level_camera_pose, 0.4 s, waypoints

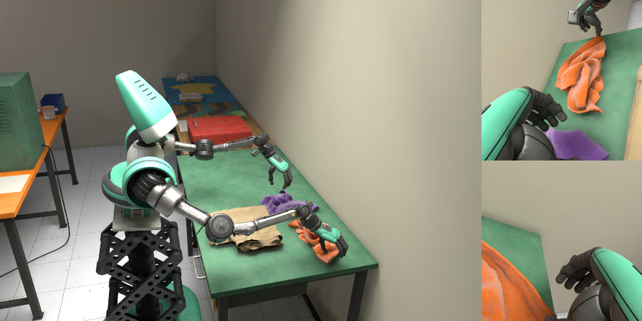R 382 974 1202, 19 98 -6, 94 -20 -27, 43, tips 15 18 124, 21 76 126, 4 77 126, -12 77 121, -27 79 109. L 183 850 1524, -1 100 0, -86 -1 51, 50, tips 15 -15 125, 21 -79 125, 4 -80 125, -13 -80 122, -28 -82 109. Base. Camera 1841, 0 43 90, 100 -1 0
R596744551519598494594480473043t500500500i500500500m500500500r500500500l500500500 L546712631499600500414499551050t500500500i500500500m500500500r500500500l500500500 B500500500

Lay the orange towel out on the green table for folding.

R595755551519598494594480473043m500499499 L546713631r500501500
